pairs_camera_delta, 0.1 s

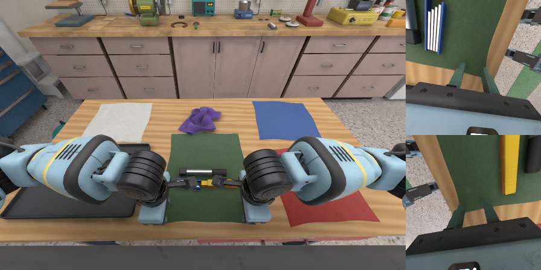R 119 208 446, 1 66 76, 0 -76 66, 40. L -109 211 442, 1 66 75, -1 75 -66, 38. Base. Head 0 49. Camera 1358, 0 -66 -75

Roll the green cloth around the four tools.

R: position x=+0 y=+1 z=+1 | L: position x=+0 y=+0 z=+1 rotation rx=+0.1 ry=+0.0 rz=-0.1 | base forward=+0 left=+0 turn_left=+0.0
